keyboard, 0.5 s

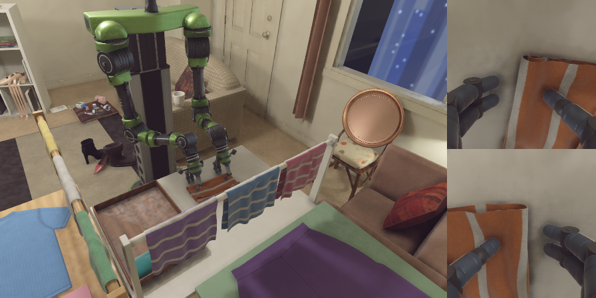R -99 985 1027, -2 100 2, -57 -3 82, 48, tips 0 -33 145, 12 32 146, -12 32 146. L 40 984 1109, -1 100 3, 60 3 -80, 49, tips 0 34 146, 12 -32 147, -12 -33 147. Base. Camera 1004, 3 59 80, 100 -5 0

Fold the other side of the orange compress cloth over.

R> a13 w17 i1 L> a15 w19
